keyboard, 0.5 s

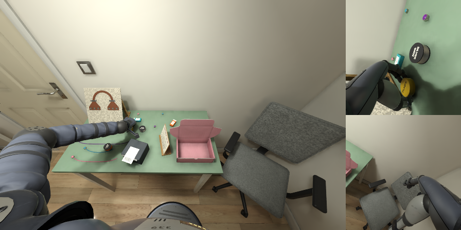R 526 188 130, 0 100 0, 14 0 99, 96, tips 15 -12 123, 23 106 124, 6 106 125, -10 40 67, -22 39 60. L -320 695 515, -42 89 18, -39 1 -92, 41, tips 15 -18 125, 23 -75 125, 6 -73 126, -10 -40 66, -21 -39 60. Base. Head 8 47. Camera 714, 0 73 68, 100 0 0

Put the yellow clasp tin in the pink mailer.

L> d3 r21 s2 x17 thumb 1 -12 -2 index -1 4 -1 middle 0 4 -2 ring 0 0 -3 little 0 0 -3
